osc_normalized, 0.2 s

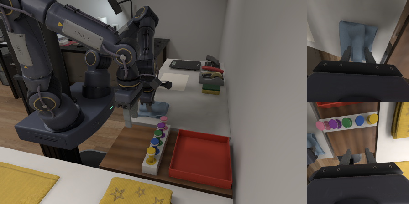R 409 -227 144, 0 0 -100, -3 -100 0, 44. L 402 28 44, -1 36 -93, 1 -93 -36, 40. Base. Camera 623 -733 529, -23 83 -51, 97 26 -1

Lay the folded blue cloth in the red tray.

[0.000, 0.000, 0.000, 0.000, 0.000, 0.000, 0.20, 0.000, 0.000, 0.000, 0.000, 0.000, 0.000, 0.19, 0.000, 0.000, 0.000]
